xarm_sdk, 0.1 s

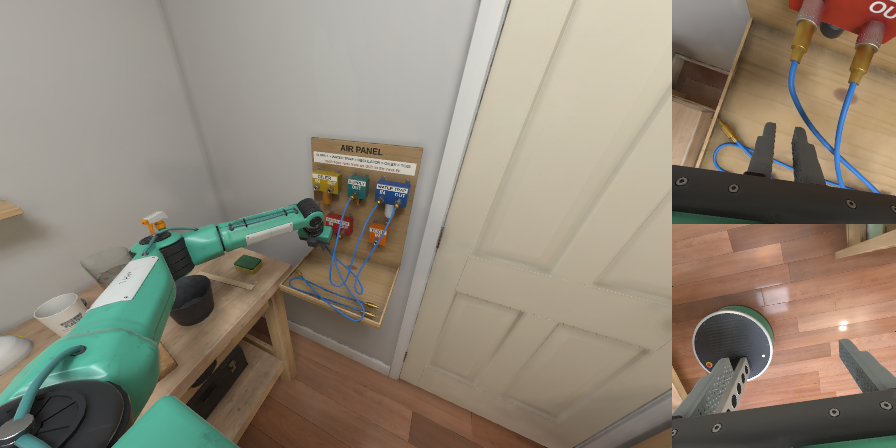R 370 -443 306, 0 0 -100, 0 -100 0, 110. L 723 390 143, 38 8 -92, 18 -98 -1, 18. Base. Head 26 32. Camera 135 39 668, 77 37 -53, 43 -90 0
right.set_servo_cartesian([369.5, -442.7, 306.2, -180.0, 0.1, 0.0])
right.set_gripper_position(850)
left.set_servo_cartesian([723.5, 389.5, 142.8, -179.1, -22.8, 9.8])
left.set_gripper_position(138)
base.move(0.0, 0.0, 0.0)
head.move(25.6, 31.5)

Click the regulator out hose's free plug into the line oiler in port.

right.set_servo_cartesian([369.9, -442.9, 305.9, -180.0, 0.2, 0.0])
left.set_servo_cartesian([706.1, 414.3, 118.7, -178.7, -22.2, 18.6])
